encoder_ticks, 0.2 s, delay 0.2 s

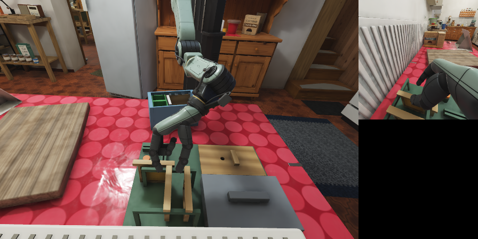R joints -71 41 59 -44 -78 113, 469 666 181, 28 48 -83, 87 -50 1, 17, tips 20 31 149, 20 82 150, 8 53 89, -14 48 79. Torso joints 658. Base. Camera 600 904 539, -43 -67 -60, -86 50 5
1242,2513,2721,1547,1159,3335,17,20,31,149,20,82,150,8,53,89,-14,48,79,658,0,0,2048

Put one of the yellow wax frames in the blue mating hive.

1242,2515,2730,1549,1152,3328,18,20,31,149,20,81,150,8,53,90,-14,48,79,644,0,0,2048
